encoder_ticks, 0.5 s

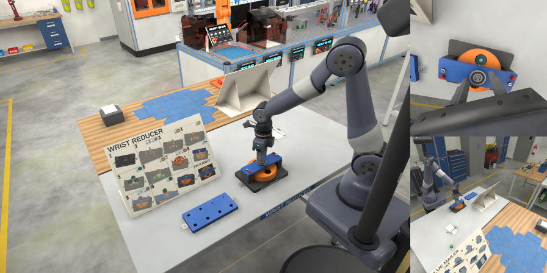R joints -30 28 102 0 51 -1, 394 191 97, 0 -1 -100, 52 -86 1, 47. Torso joints 526. Base. Camera -298 797 834, 74 -37 -56, -49 -87 -8
1709,2364,3205,2044,2623,2037,47,526,0,0,2048

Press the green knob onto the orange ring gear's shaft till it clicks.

1849,2416,3091,2043,2655,1997,44,526,0,0,2048
